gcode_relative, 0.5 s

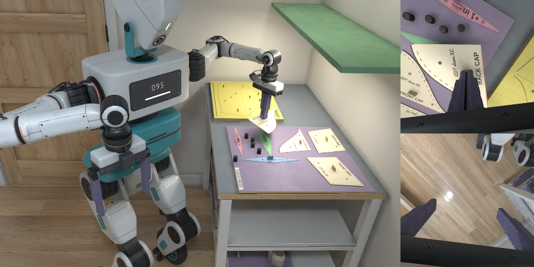R 349 -268 166, 0 0 -100, 0 100 0, 128. L 199 529 88, 0 0 -100, -100 8 0, 1. Base. Camera 1005 -626 795, -62 60 -51, 68 73 3

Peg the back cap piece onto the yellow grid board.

T2 G91 G1 X-89.2 Y81.5 Z0.5 A0.0 B0.0 C15.2 S0.0
